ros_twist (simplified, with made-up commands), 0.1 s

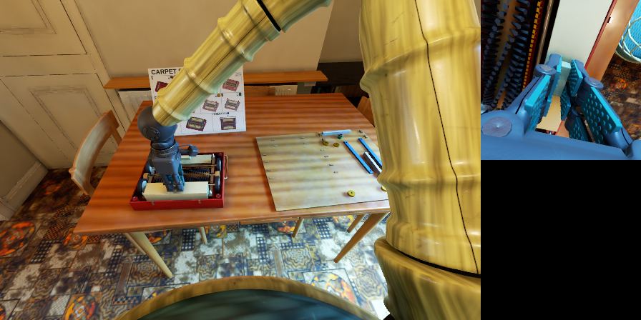R 560 132 868, 0 4 -100, -99 10 0, 11. Base. Head -8 44. Camera 131 -12 1372, 71 -11 -70, -15 -99 0

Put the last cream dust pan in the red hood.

twist: {linear: {x: 0.001, y: -0.001, z: -0.012}, angular: {x: 0.00, y: 0.00, z: 0.00}}
gripper: {position: 0.000}
cmd_vel: {linear: {x: 0.000, y: 0.000}, angular: {z: 0.00}}
head: {pan: 0.00, tilt: 0.00}
